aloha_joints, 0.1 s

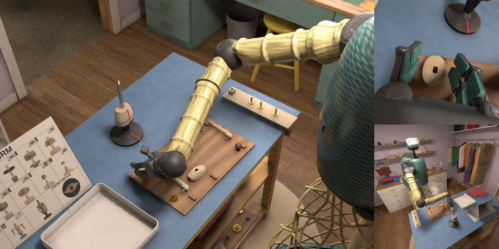R joints 56 31 90 101 16 103 117, 724 -137 61, 54 -52 -66, -70 -72 0, 61. Torso joints 825. Base. Camera 445 940 1400, 8 -69 -72, -100 -9 -2
[0.974, 0.538, 1.572, 1.769, 0.271, 1.794, 2.039, 0.54, 0.825, 0.000, 0.000, 0.000]

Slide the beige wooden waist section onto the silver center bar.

[0.970, 0.538, 1.569, 1.763, 0.267, 1.785, 2.042, 0.54, 0.825, 0.000, 0.000, 0.000]
